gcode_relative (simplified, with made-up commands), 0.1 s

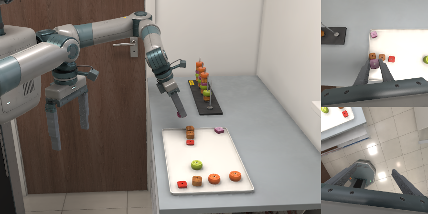R 486 -191 1075, 0 0 -100, 0 -100 0, 128. L 608 385 929, 32 25 -91, 61 -79 0, 33. Base. Camera 1162 -1058 1644, -37 83 -41, 91 41 0

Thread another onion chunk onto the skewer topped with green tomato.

T1 G91 G1 X0.0 Y0.3 Z0.1
T2 G91 G1 X-0.3 Y23.3 Z6.1 A0.0 B0.0 C-0.6 S30.4
